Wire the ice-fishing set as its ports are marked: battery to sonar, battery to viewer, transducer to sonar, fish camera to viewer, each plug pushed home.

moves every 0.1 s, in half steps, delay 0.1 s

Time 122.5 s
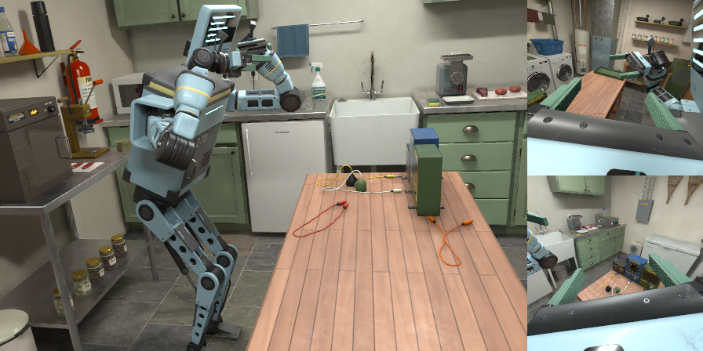C518 R494535655588513545547472416110e425585583 L487527708510507401401509490110e521587780

hold
B502500504
B506502514
B512504527
B519506540
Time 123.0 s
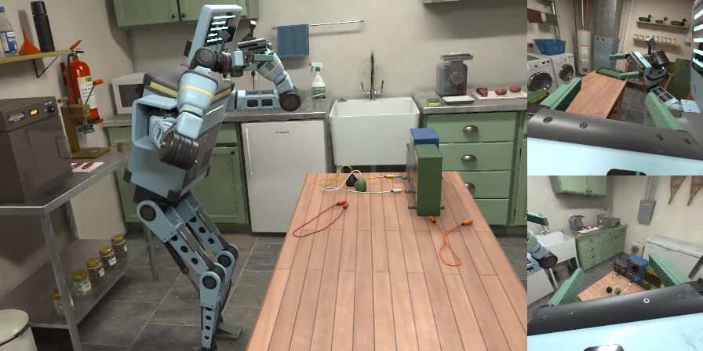C518 R497534657587512548549472418110e428585583 L488527710513508401401509488110e521587782

B525508552
B529509562
B531511569
B533512573
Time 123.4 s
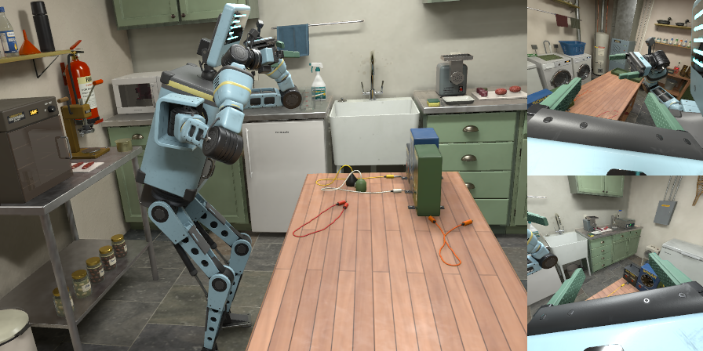C518 R520535674578513561562472427110e460585589 L502527725529508405405509472110e522587799

B535512575
B534512575
B533511572
B530510566
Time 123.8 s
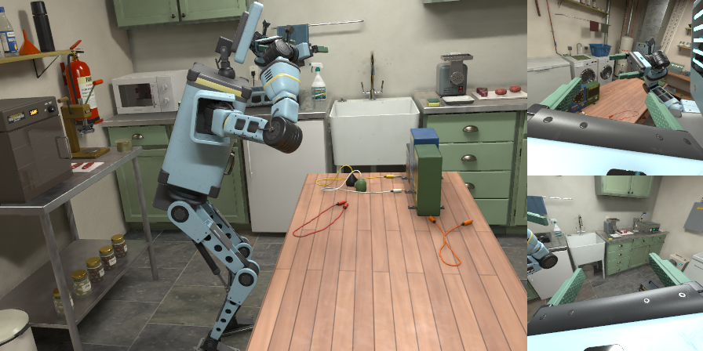C518 R544535702562513577577473443110e504585605 L516527747550508414413509451110e519587824

B526509557
B521508547
B516505536
B510503523
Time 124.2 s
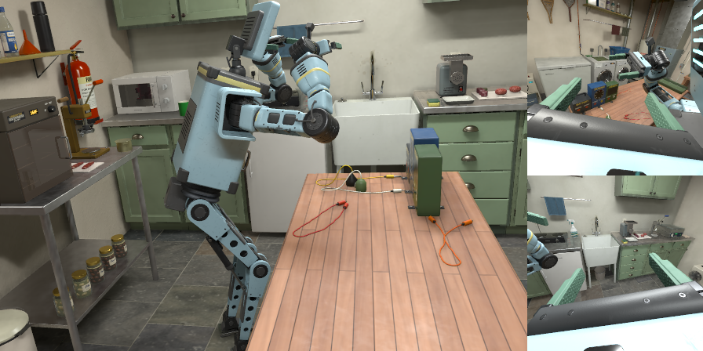C518 R558535726549513586585472456110e537585625 L522527766563507423422509438110e512587843

B505501509
hold
hold
hold
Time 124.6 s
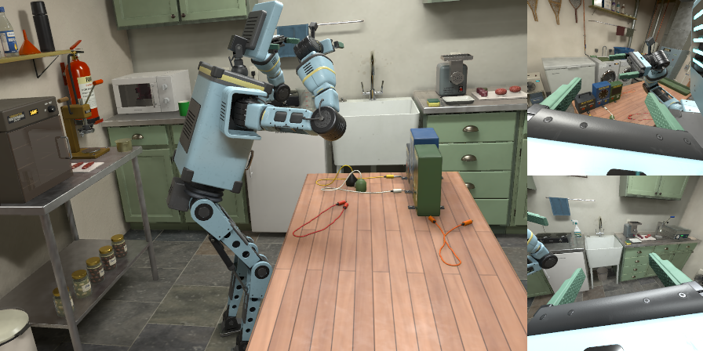C518 R559535729546513588587472458110e544585631 L523527769565507424424509436110e510587847

hold
hold
hold
R497502500
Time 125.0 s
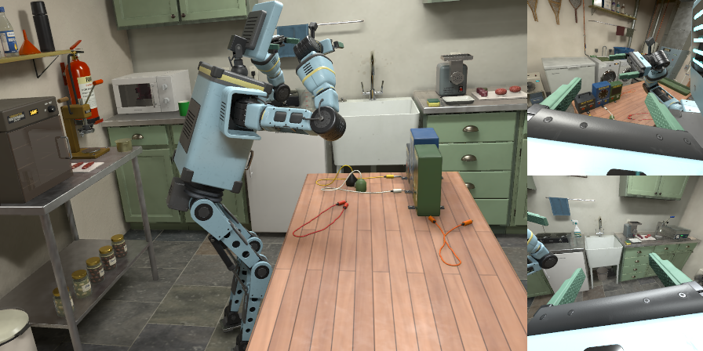C518 R559535729546513588587472458110e543585630 L523527769565507424424509435110e510587847

R494506503500496503500
R493510504500494506500e495500494
R490514507498492507500e492498488
R485518508498490510500e491498487
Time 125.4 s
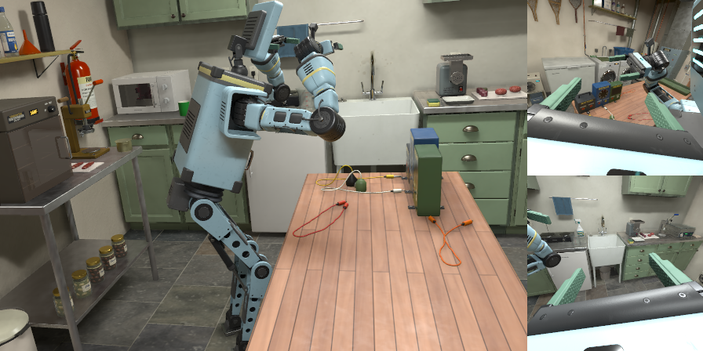C518 R558536730544514589588475461110e543585630 L523527769565507424424509435110e510587847

R483520508498488513500e491498490
R477522507499486514500e487500485
R474526507499484517500e484500482
R473528509500484521500e483502478
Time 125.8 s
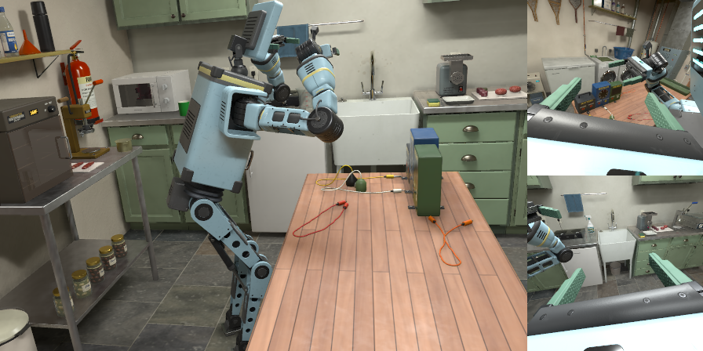C518 R554541731533519592594483470110e541585627 L523527769565507424424509435110e510587847

R471528507502484523500e480498478
R467526506503482527500e478500476
R466524504506482530500e476500476
R466520501506484533500e473496473
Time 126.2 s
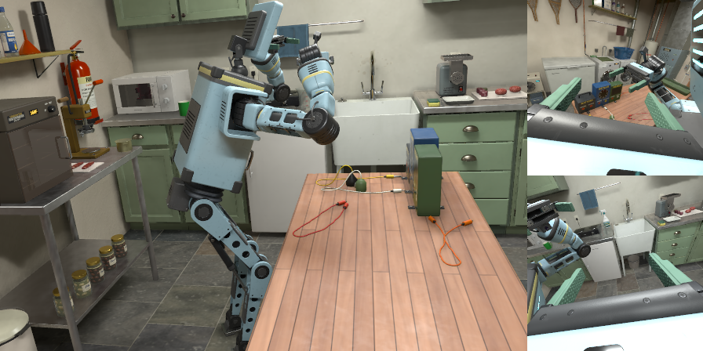C518 R547546733518522596598502482110e537585622 L523527769565507424424509435110e510587847

R469516499508484536500e470496473
R470510497511486539500e470498473
R475506493512488543500e467496473
R481502491516490547500e463496471
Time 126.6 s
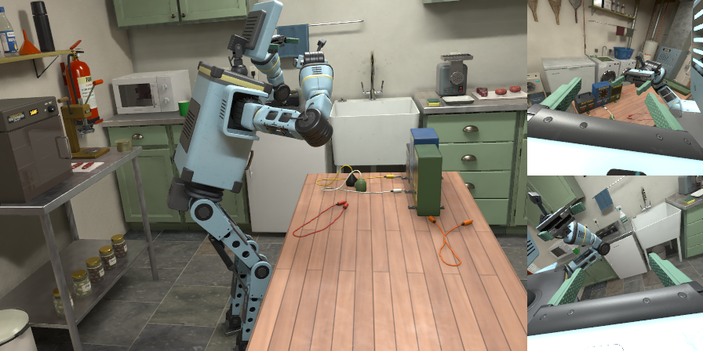C518 R541550732501518598595530493110e530584616 L523527769565507424424509435110e510587847

R488494490518494549500e463490474
R498492489517498552500e464490476
R511488485522504553500e459488475
R522488480524508556500e456492475
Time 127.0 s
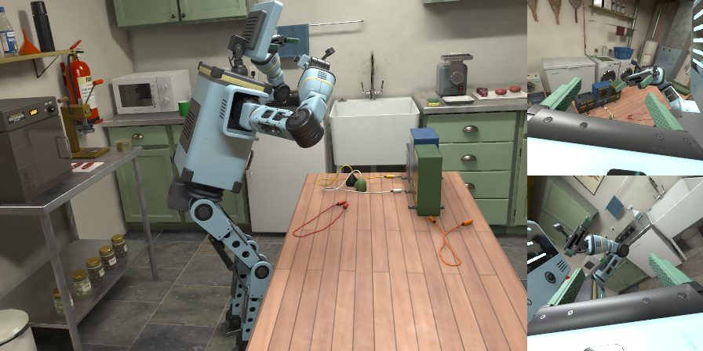C518 R539548730494504600577564502110e523582610 L523527769565507424424509435110e510587847

R532490476523512558500e455490474
R545494472523516561500e456486478
R557498467523522561500
R568508462521526562500
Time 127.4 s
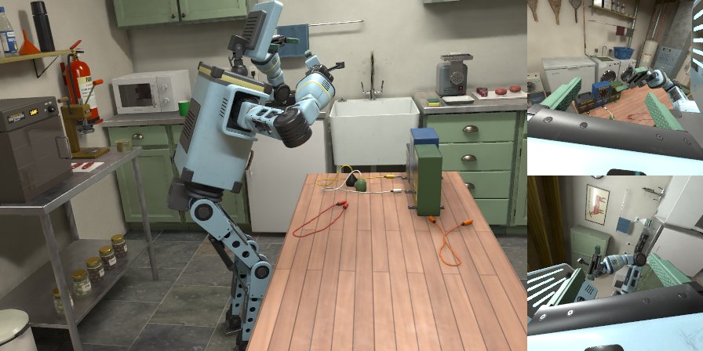C518 R548547724507487599543590508110e513580605 L523527769565507424424509435110e510587847

R574520454521530562500
R578532446518534562500
R578544440517536563500
R575556434516538562500
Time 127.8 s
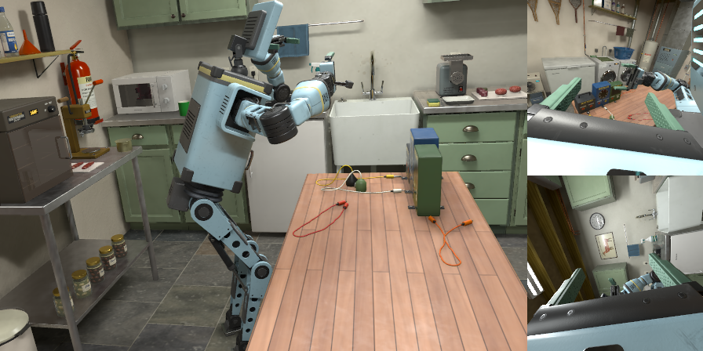C518 R564553714537485592500599516110e502575601 L523527769565507424424509436110e510587847

R569568427514540560500
R560580421513542561500
R548590416510542561500e452478495
R534596415509540560500e453480496
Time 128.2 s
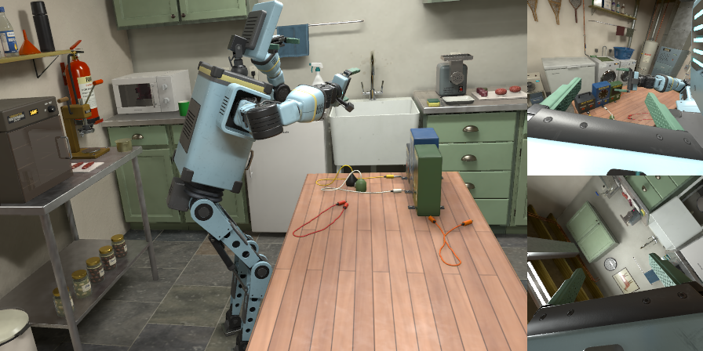C518 R579568697567501575463588531110e492571599 L523527769565507424424509435110e510587847

R519598417507538558500e455478498
R505600420507536558500e460480501
R492600420506536557500e460478501
R479596424506534554500e463478504
